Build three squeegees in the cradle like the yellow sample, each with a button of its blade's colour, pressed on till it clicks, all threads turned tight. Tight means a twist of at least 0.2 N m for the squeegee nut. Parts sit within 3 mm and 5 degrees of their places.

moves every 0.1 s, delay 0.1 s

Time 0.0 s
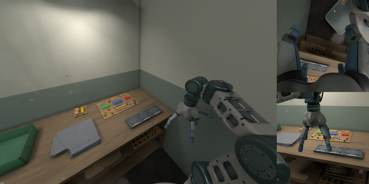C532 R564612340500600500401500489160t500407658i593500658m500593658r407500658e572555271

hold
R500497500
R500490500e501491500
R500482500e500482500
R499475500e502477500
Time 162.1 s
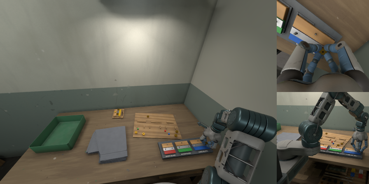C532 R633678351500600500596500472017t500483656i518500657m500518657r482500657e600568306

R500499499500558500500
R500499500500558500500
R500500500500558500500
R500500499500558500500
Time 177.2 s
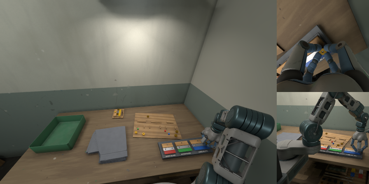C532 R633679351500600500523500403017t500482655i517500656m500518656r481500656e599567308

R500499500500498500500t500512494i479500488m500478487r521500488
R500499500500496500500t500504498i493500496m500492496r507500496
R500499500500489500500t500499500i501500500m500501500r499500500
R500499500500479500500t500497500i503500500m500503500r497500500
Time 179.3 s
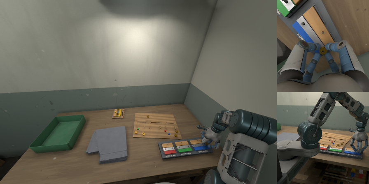C532 R633678351500600500595500530024t500479658i521500657m500522658r478500657e601569304

R500500500500508500500t500501500i498500500m500495500r505500500
R500500500500514500500t500502499m500499499r501500500
R500500500500522500500t500509496i487500494m500488494r511500495
R500501500500535500500t500517491i475500486m500477486r522500487
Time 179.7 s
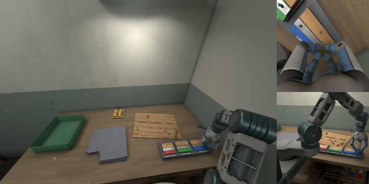C532 R633678351500600500599500514020t500480658i520500658m500520658r480500658e600568305

R500501500500545500500t500522488i468500480m500468480r530500481
R500500500500542500500t500518490i472500483m500472483r526500484
R500500500500534500500t500514493i478500488m500478488r520500489
R500500500500529500500t500515492i477500487m500477487r521500488
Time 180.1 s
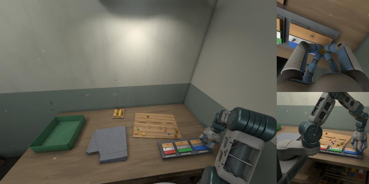C532 R633679351500600500591500458017t500482657i518500657m500518657r482500657e600567306

R500500500500528500500t500517491i474500484m500474484r524500485
R500500500500527500500t500519489i471500482m500471482r527500483e501500499
R500500500500527500500t500520489i470500481m500470481r528500482
R500500500500528500500
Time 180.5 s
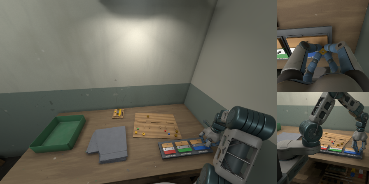C532 R633679351500600500567500426017t500482657i518500657m500518657r482500657e600567307

R500500500500526500500
R500500500500517500500
hold
hold
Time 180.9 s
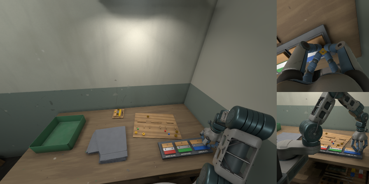C532 R633679351500600500543500410017t500482657i518500657m500519657r482500657e599567307

hold
R500499500t500510495i484500492m500484492r515500492
Rt500501500i501500500m500501500r499500500
Rt500498500i502500500m500502500r498500500
Rt500496500i504500500m500504500r496500500
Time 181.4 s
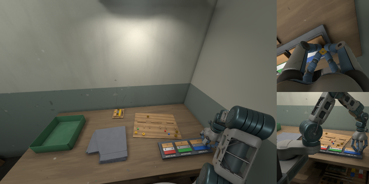C532 R633679351500600500543500410020t500481658i520500658m500520658r480500657e599567307

Rt500493499i506500499m500506499r494500499
Rt500493500i506500500m500506500r493500500
Rt500496500i504500500m500504500r496500500
Rm500501500
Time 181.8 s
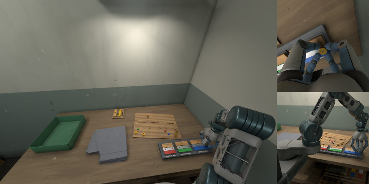C532 R633679351500600500542500409033t500474657i526500657m500526657r474500657e599567307

R498495501500499500500
R494486504500496500500
R484483511500487500500
R471488522500473500500
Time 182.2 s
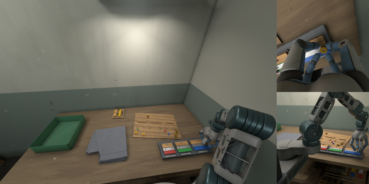C532 R632675352500600500546500411034t500474657i527500658m500526657r474500657e596565307

R461495529499462500500
R456498532500458500500
R456499532500457500500
R456500532500457500500e483505517
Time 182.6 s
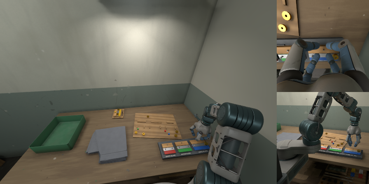C532 R615673364500600500586500449034t500473657i527500658m500526657r474500657e588565313

R456500533500457500500e484507518
R456500532500457500500
R456500532500457501500
R456500533500457501500
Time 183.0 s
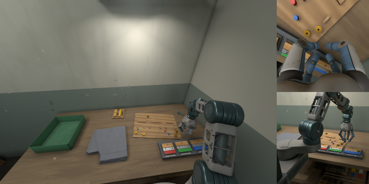C532 R596673378500600500599500511034t500473657i527500658m500526657r474500657e581567322

R456500533500457500500
R456500532500457500500
R456500532500458500500
R457500532501458500500
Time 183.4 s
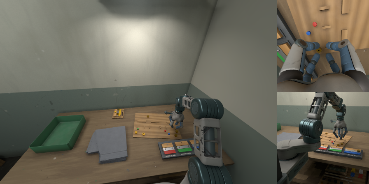C532 R578673392500600499574500568034t500473657i527500658m500526657r474500657e572571332

R456500532501457500500
R456500532500457500500
R456500532500457500500e477520524
R457500532500457500500
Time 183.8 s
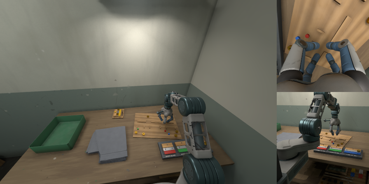C532 R559673406500600500519500598034t500474657i527500658m500526657r474500657e562578342

R457501532500457501500
R456502533500457501500
R457504532501461500500
R458506530501468500500
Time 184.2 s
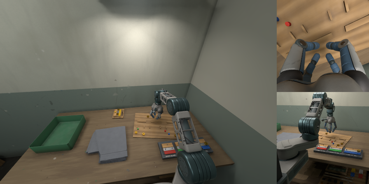C532 R541673420500600499457501590034t500474657i527500658m500526657r474500657e550588354

R465509525501479500500
R475513518501491500500
R487511510501498500500
R495506505
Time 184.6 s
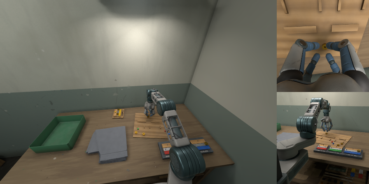C532 R528677429500600499436500577034t500474657i527500658m500526657r474500657e541597361

hold
hold
hold
R500507500500501500500
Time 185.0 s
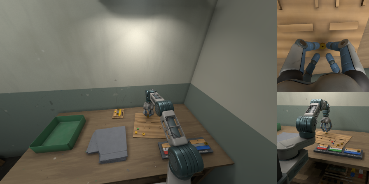C532 R527678430500600500436500577034t500474657i527500658m500526657r474500657e541597361

R501514500
R501516500500501500500
R500513500
R500510499500501500500
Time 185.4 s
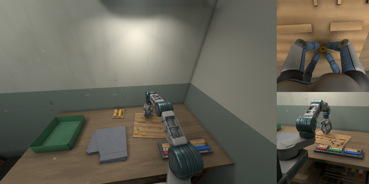C532 R527684430500600500437500577034t500474657i527500658m500526657r474500657e541600362

R500507500
R500504500
R500501500
hold
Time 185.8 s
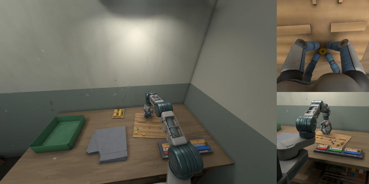C532 R527686430500600500437500578034t500474657i526500658m500526657r474500657e540601362

hold
Rt500504500i495500500m500495500r504500500
hold
Rt500504500i495500500
Rt500504500i497500500m500497500r504500500
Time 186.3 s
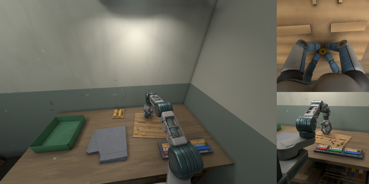C532 R527686430500600500437500578026t500477657i522500658m500522657r477500657e540601362

Rt500502499i496500498m500497498r503500499
Rt500506498i490500496m500491496r509500497
Rt500502499i497500499m500497499r502500499
Rt500505498i491500497m500492497r508500497
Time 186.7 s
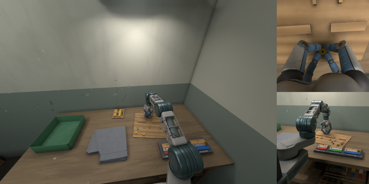C532 R527686430500600500437500578020t500480657i519500657m500519656r480500656e540601362

Rt500509496i485500493m500486493r514500493
Rt500510495i483500491m500484492r516500492
R502495499500499500500
R505486496500498500500i485500492r514500493
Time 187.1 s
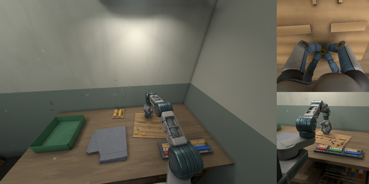C532 R527686430500600500437500578018t500481656i518500656m500518656r481500656e541600362

R513483486500493500500r515500493e514483487
R525488474500485500500e525477478
R536494465500479500500
R539497461500476500500
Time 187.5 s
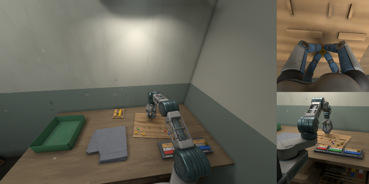C532 R537680421500600501423500564018t500481656i518500656m500518656r481500656e550591353

R539499460499475500500
R539499459499475500500
R540500460499475500500
R540500460499475500500
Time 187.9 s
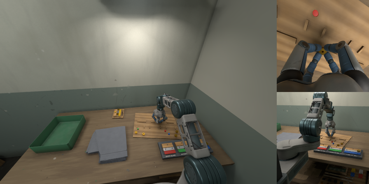C532 R551680405500600501407500536018t500481656i518500656m500518656r481500656e559583343

R540500460499475500500
R540499460500475500500
R539497460500475500500e524487467
R539493460499475500500e523487465
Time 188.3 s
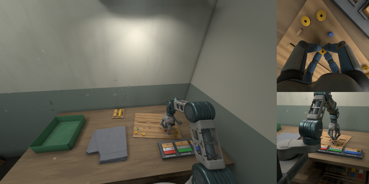C532 R570680386500600501400500495018t500481656i518500656m500518656r481500656e573574326

R540490459499475500500e522486464
R540487460499475500500e521487462
R540486460500475500500e519486462
R540488460500475500500e517487464
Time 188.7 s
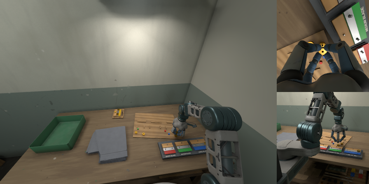C532 R585676371500600500407500463018t500481656i518500656m500518656r481500656e580570314

R538492461499477500500e515490467
R537497463499480500500
R532500468499486500500
R524503476
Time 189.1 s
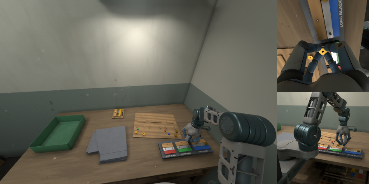C532 R603673353499600500424500435018t500481656i518500656m500518656r481500656e587564297

R514503485
R506502493500500499500
hold
hold
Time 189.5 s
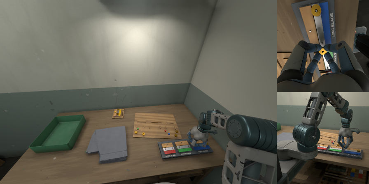C532 R607674349500600500425500434018t500481656i518500656m500518656r481500656e589564295

R505501501
R510502500
R510503500
R507503500
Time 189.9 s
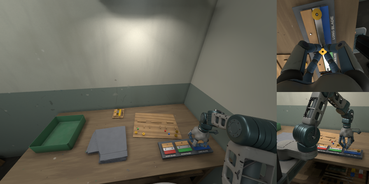C532 R609675349500600500425500434018t500481656i518500656m500518656r481500656e590565295

R503503500
R501503500
R500504500
R500505500
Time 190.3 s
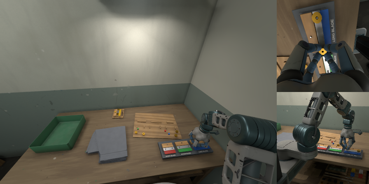C532 R610676349500600500425500434018t500481656i518500656m500518656r481500656e591565296

R500505500
R500504500
hold
Rt500508496i484500491r515500492
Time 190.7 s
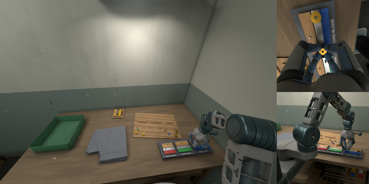C532 R610678349500600500425500434018t500482656i518500656m500518656r481500656e591566297

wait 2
R500500500500505500500t500514493i476500486m499477487r523500487
R500500500500512500500t500516492i473500483m499473484r526500484
R500500500500522500500t500517491i472500482m499473483r527500483
R500500501500531500500
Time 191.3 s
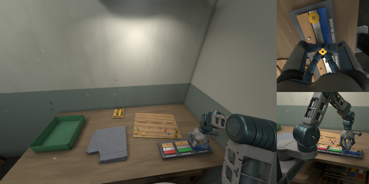C532 R610678349500600500417500444017t500482656i518500656m500518656r482500656e591566297

R500500501500544500500
R500500501500554500500e500500499
R500500501500558500500
R500500501500559500500
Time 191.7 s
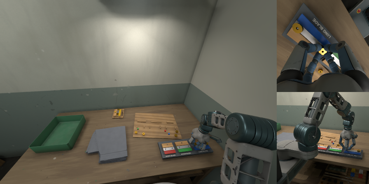C532 R610678349500600500400500508017t500482656i518500656m500518656r482500656e591566297

R500500501500560500500
R500500501500560500500
R500500501500560500500
R500500501500560500500e500500500
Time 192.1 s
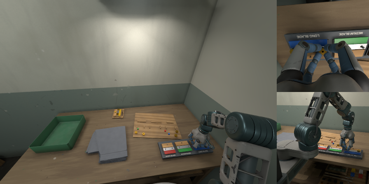C532 R610678349500600500442500582017t500482656i518500656m500518656r482500656e591564299

R500500501500559500500
R500500500500559500500
R500500501500560500500
R500500500500560500500
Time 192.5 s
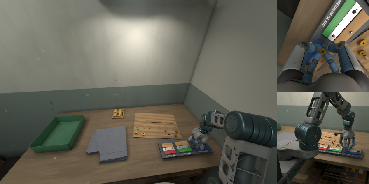C532 R610678349500600500526500597017t500482656i517500656m500518656r482500656e590564299

R500500500500559500500
R500500500500559500500e500499501
R500500500500560500500
R500500500500560500500
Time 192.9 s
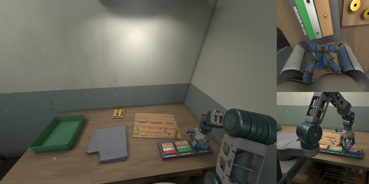C532 R610678349500600500591500542017t500482656i517500656m500518656r482500656e590563300

R500500500500559500500
R500500500500559500500
R500500500500560500500e499499501
R500500500500560500500
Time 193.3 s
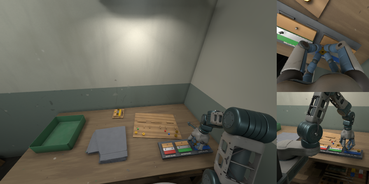C532 R610678349500600500595500468017t500482656i517500656m500518656r482500656e590562302

R500500500500559500500
R500500500500559500500
R500500500500560499500
R499500500500556499500e498499503
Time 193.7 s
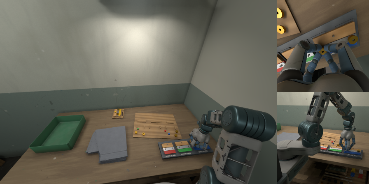C532 R611678349500600500525500403017t500482656i517500656m500518656r482500656e588561303

R499500501500535500500
R500500501500513500500
hold
hold
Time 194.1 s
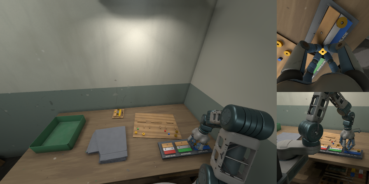C532 R610678349500600500483500402017t500482656i517500656m500518656r482500656e588561304

R500500501500498500500t500512494i478500487m500479488r521500488
R500499501500495500500t500504498i492500496m500493496r507500496
R500499501500488500500t500499500i501500500m500501500r499500500
R500499500500478500500t500497500i503500500m500503500r497500500
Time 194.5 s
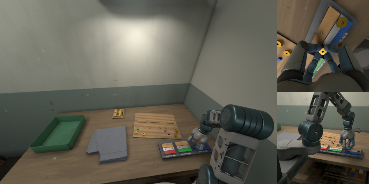C532 R611678349500600500488500401018t500481656i518500656m500519656r481500656e588561303

R499499500500463500500t500496500i504500500m500503500r496500500
R500499500500449500500
R500500500500443500500m500502500r499500500
R500500500500441501500
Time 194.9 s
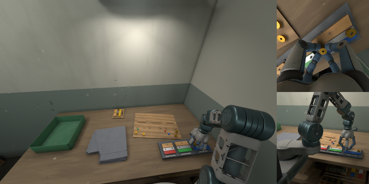C532 R610678349500600500546500411026t500477656i522500657m500522656r477500656e589562302

R500500500500441501500t500499500i502500500m500502500r499500500e504504494
R500500500500441500500t500498501i503500501m500502501r498500501
R500500499500441500500t500497501m500502501r497500501
R500500500500441500500i502500501m500502501
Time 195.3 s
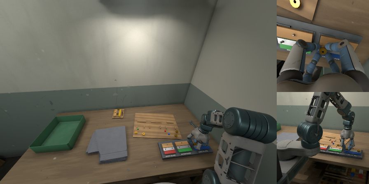C532 R610678349500600500594500467029t500476656i524500657m500524656r477500656e589563301

R500500500500441500500r498500501
R500500500500441500500i501500500
R500500500500441500500i501500500m500501500
R500500500500441500500
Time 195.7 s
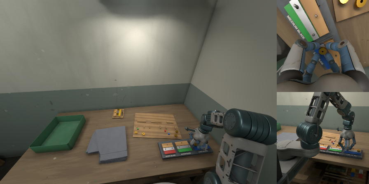C532 R610678349500600500580500560032t500474657i526500657m500525657r474500657e590563300

R500500500500441500500e502504495
R499500500500441500500
R500499500500441500500
R500500500500441500500
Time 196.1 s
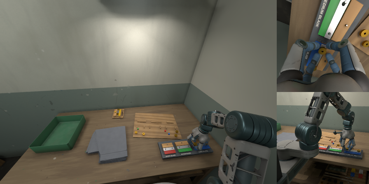C532 R610678349500600500506500600033t500474657i526500658m500526657r474500658e591564299

R500500500500441500500
R500500500500441500500
R500500500500441500500
R500500500500441500500
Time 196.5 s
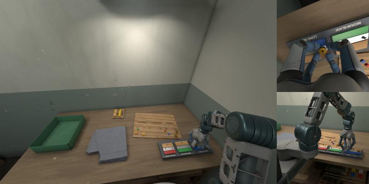C532 R610678349500600500428500569033t500474657i526500658m500526657r474500658e591565298

R500500500500441500500e501503496
R500500500500441499500
R500500499500441500500
R500500500500441500500
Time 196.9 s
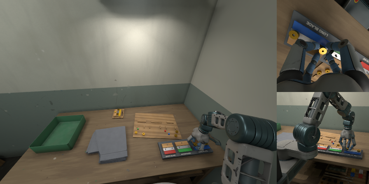C532 R610678349500600500401500489033t500474657i526500658m500526657r474500658e591566297

R500500500500442500500
R500500500500445500500
R500500500500465500500
R500500500501487500500
